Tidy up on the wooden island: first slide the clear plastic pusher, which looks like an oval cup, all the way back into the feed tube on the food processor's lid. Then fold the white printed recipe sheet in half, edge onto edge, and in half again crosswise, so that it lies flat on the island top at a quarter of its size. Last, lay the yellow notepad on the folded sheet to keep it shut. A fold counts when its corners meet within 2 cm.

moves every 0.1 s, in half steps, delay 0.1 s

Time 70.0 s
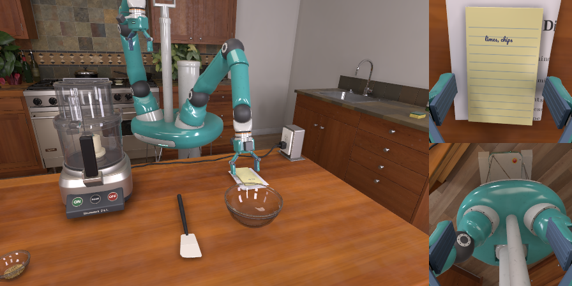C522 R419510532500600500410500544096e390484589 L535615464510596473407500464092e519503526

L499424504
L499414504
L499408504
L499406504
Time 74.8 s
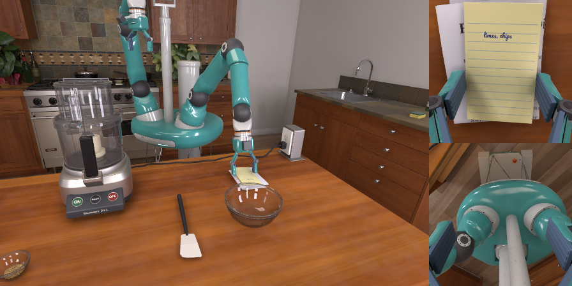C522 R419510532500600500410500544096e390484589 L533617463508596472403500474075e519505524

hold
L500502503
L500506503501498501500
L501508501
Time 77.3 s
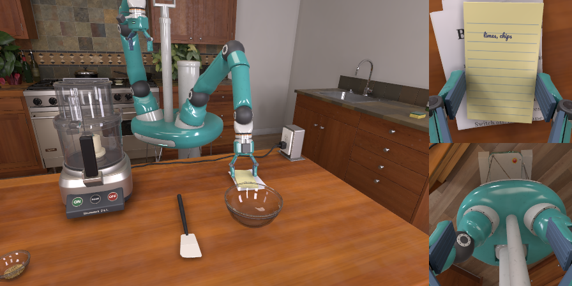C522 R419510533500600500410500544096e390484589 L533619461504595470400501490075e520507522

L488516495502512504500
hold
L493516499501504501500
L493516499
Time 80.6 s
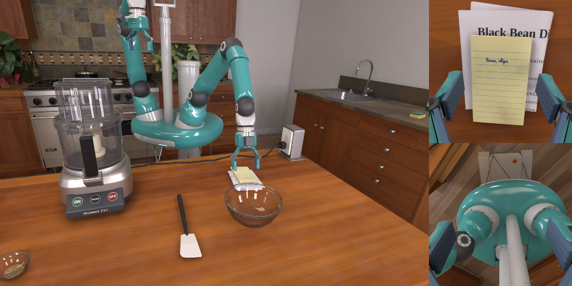C522 R419510532500600500410500544096e390484589 L535611456504598479402500478074e519507521

L516506424513502501494
L516504424513502501500
L513504430511500502500
L508502459
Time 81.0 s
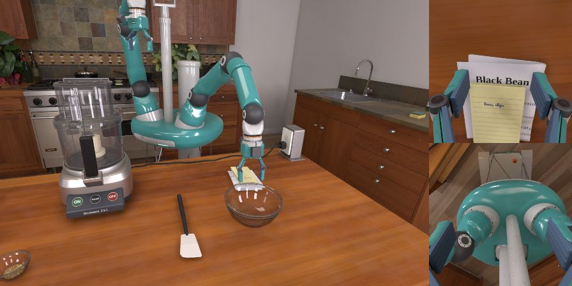C522 R419510532500600500410500544096e390484589 L538613440502599490402500479068e519522508

L504498487
hold
L501496501500500500500
hold
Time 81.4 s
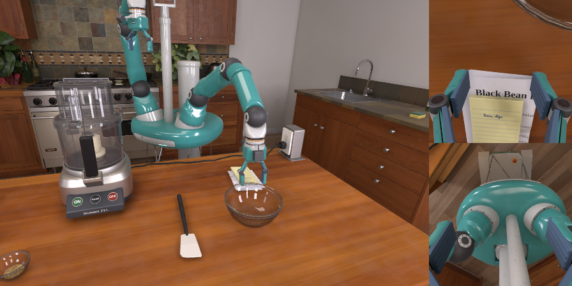C522 R419510532500600500410500544096e390484589 L538613438502599490402500479068e518524506

hold
L499504501500506500500
L499510504501512501500
L499514504504516501500
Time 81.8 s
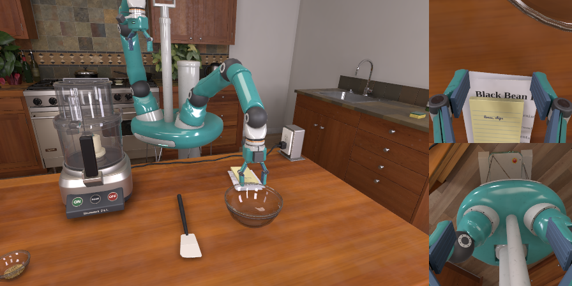C522 R419510532500600500410500544096e390484589 L538614438501600491401500483068e519525506

L499512501504516501500
L499512501501512501500
L500510503500508500500
L500510503
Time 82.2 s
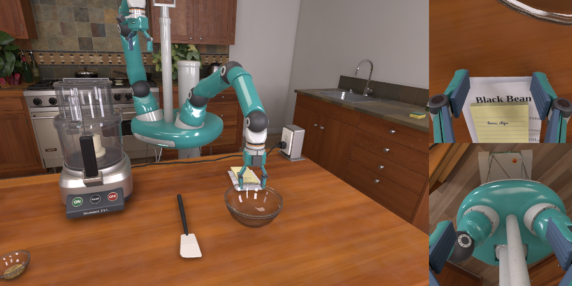C522 R419510532500600500410500544096e390484589 L538617439500600493400499492068e519527505

L500508500
L500508500
L500508500
hold
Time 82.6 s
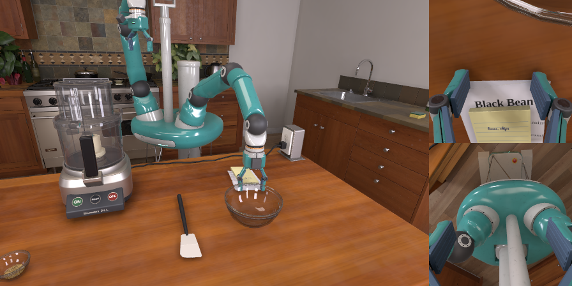C522 R419510532500600500410500544096e390484589 L537620439500600493400499493068e519528504

hold
L501504501
L500508500
L499510501
L499514501501500499503
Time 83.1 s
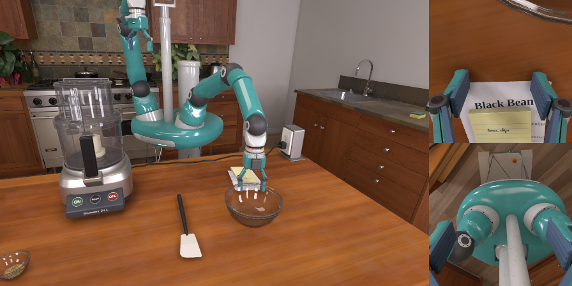C522 R419510532500600500410500544096e390484589 L538620439500600492400499493069e519528504

L497516500
L496516499501498501505
L494514500
L492512500500498500500
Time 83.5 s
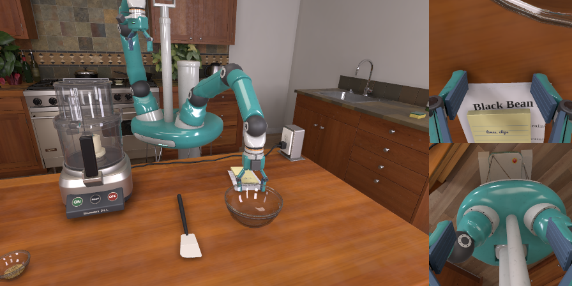C522 R419510532500600500410500544096e390484589 L537621439500600493400500492075e519529503

L490514499
L489514498500496503506
L487516499
L490512499500498503500
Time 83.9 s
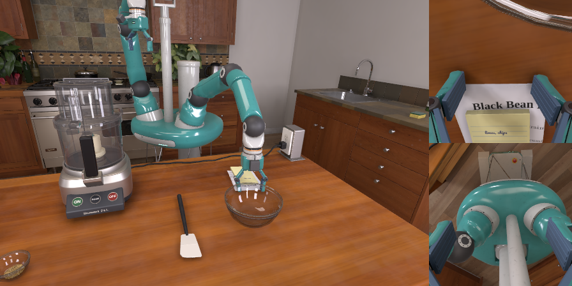C522 R419510532500600500410500544096e390484589 L536621438501600493401501490082e518529503

hold
hold
hold
L497500500
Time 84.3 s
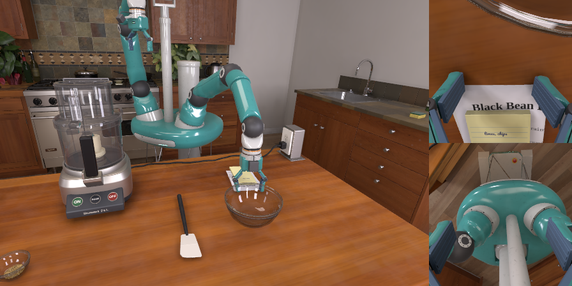C522 R419510532500600500410500544096e390484589 L536621438502600493401501489082e518529503

L499486501
L500466503
L500450508499498501504
L497454527499496501500
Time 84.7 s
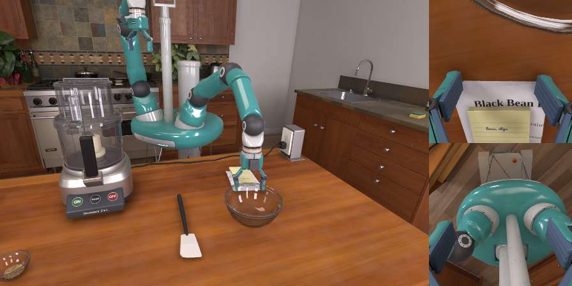C522 R419510532500600500410500544096e390484589 L535617438501600493401500489083e518525505

L495466550500494500508
L492476564500492500500
L491480571499490499507
L491480574499490499500
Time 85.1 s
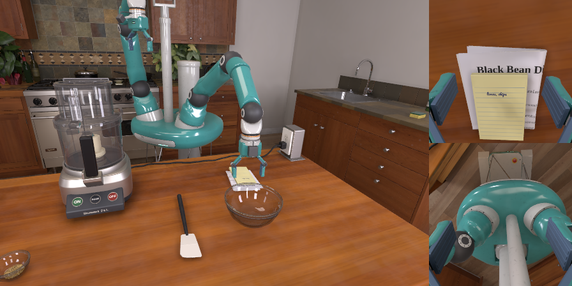C522 R419510532500600500410500544096e390484589 L534610449501600492401500484092e518512515

L491482568500492500500
L496490543500494500500
L499496516
L500498500501500501500
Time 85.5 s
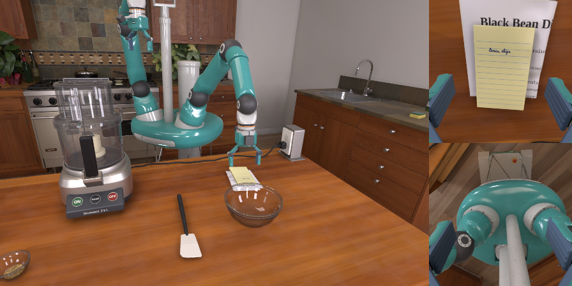C522 R419510532500600500410500544096e390484589 L533608461502600491402500479096e518506522

hold
hold
L499516501
L496536502
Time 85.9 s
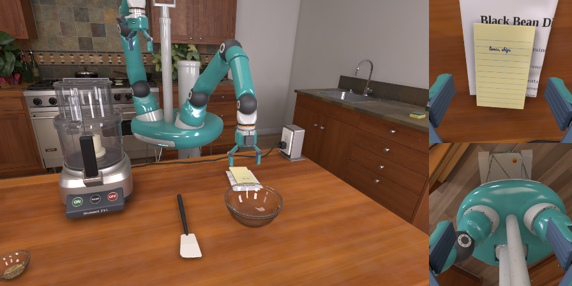C522 R419510532500600500410500544096e390484589 L533608461502600491402500479096e518507521

L497540500500498500500
L497534500
L497526500
L499520501
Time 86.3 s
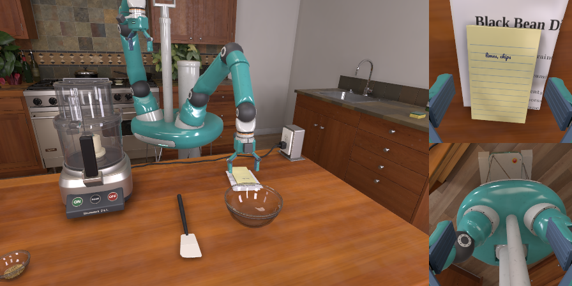C522 R419510532500600500410500544096e390484589 L532617461502600492402500478096e519510517

L500510500
hold
hold
L500498500500500500473
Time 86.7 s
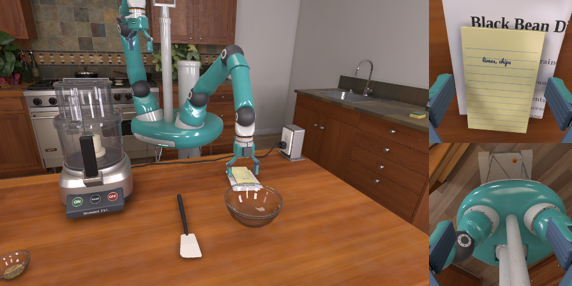C522 R419510532500600500410500544096e390484589 L532619461502600492402500478096e519511517

L501498501
hold
hold
hold
hold
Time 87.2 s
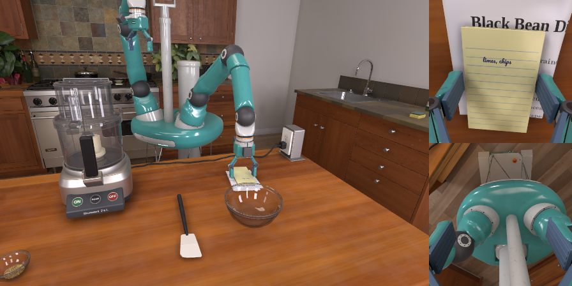C522 R419510532500600500410500544096e390484589 L532619461502600492402500478076e519511517

hold
L500498500500500500493
L500498500500500500504
hold
hold
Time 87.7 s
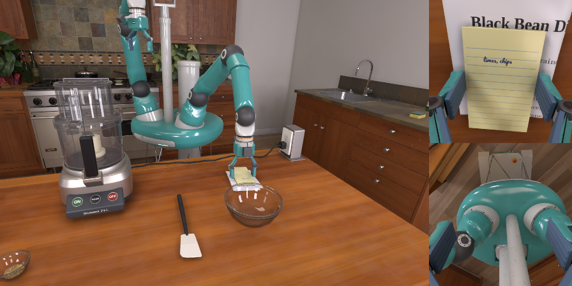C522 R419510532500600500410500544096e390484589 L532619461502600492402500478075e519511517

hold
hold
L494472500
L487446496
L478434491
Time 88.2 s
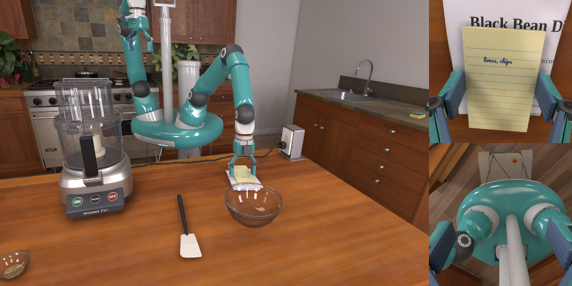C522 R419510532500600500410500543096e390484589 L530613460502600492402500478075e518508519

L470438483
L461456472500502500500
L452478461500504500500
L445502454500504500500
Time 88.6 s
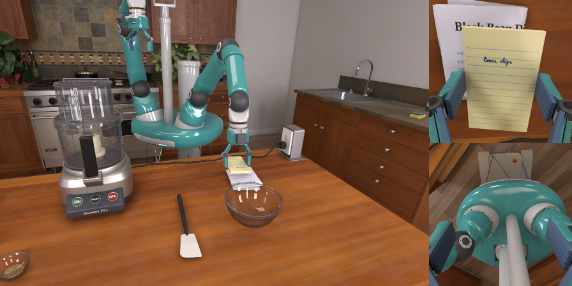C522 R419510532500600500410500544096e390484589 L522604455502600492402500479075e513506519

L440522450500506500500
L443532453499506501500
L453534459497506500500
L478538477
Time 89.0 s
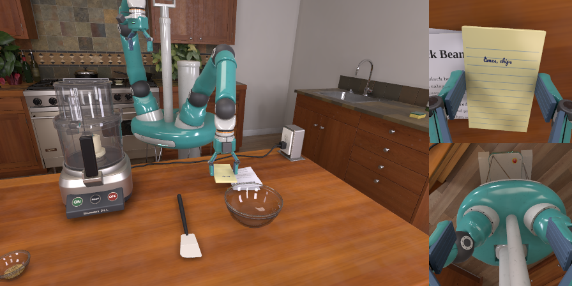C522 R419510532500600500410500544096e390484589 L510611444502600491401500484075e508513509

L498540493
L506534500
L504524501
L501512501
